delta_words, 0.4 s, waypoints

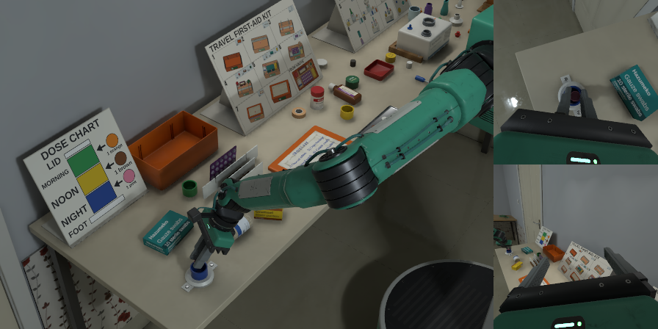R 454 837 1806, -100 7 -6, -8 -33 94, 110. L -139 1257 1109, -49 85 -17, -34 0 94, 19. Base. Camera 1319, -1 65 76, 100 1 0

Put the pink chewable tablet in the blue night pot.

R tipaway 0 L left 1 down 5 open 15 B500500500
